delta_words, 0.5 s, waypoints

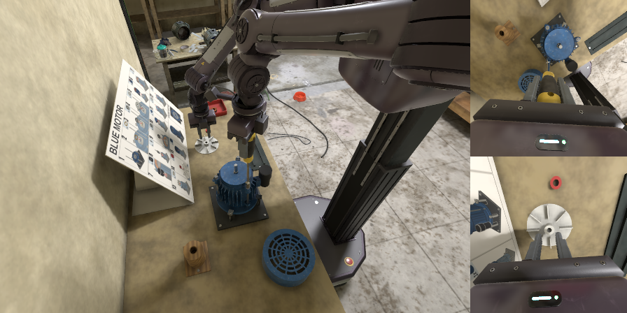R -158 756 795, -1 100 -1, 97 1 23, 26. L 17 460 434, 0 100 1, 47 0 88, 32. Base. Camera 821, -2 75 66, 100 3 0

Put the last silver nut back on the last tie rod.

R right 0 L right 3 down 3 away 2 cw 69 close 32 B500500500
